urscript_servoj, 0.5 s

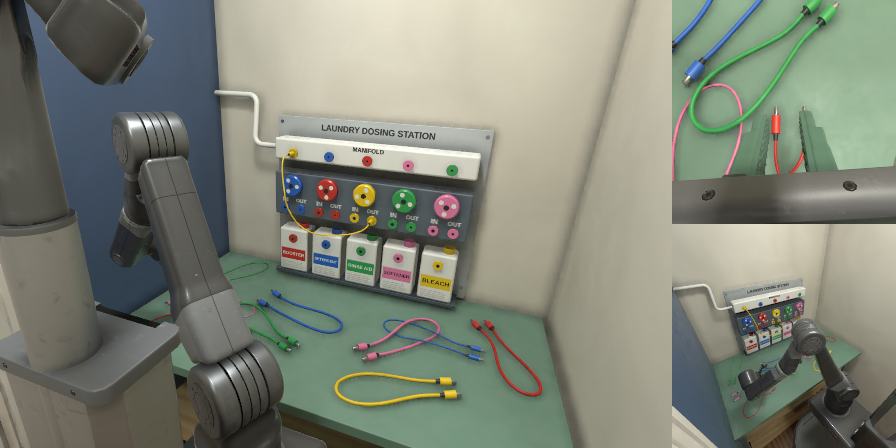R joints -65 40 93 -29 76 145, 375 293 124, 26 -57 -78, -91 -41 0, 25. Torso joints 416. Base. Camera -345 -300 663, 89 31 -35, 34 -94 4
servoj([-1.1364, 0.6956, 1.6270, -0.5091, 1.3307, 2.5364])
rq_move(196)
set_torso([0.416])
set_base([0.000, 0.000, 0.0000])

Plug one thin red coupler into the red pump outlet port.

servoj([-1.1456, 0.8127, 1.6917, -0.4854, 1.2075, 2.6842])
